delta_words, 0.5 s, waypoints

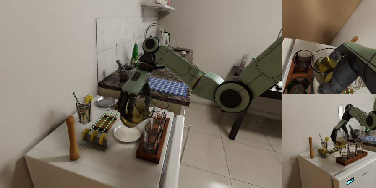R 24 368 575, 16 99 0, -69 11 -71, 90, tips 20 5 149, 27 115 151, 5 112 150, -16 111 146. Camera 527, 4 45 89, 100 -9 0

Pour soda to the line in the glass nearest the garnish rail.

R right 2 up 6 near 16 tipaway 3 ccw 10 tipleft 1 close 15t501537496i500489502m499487500r500500500
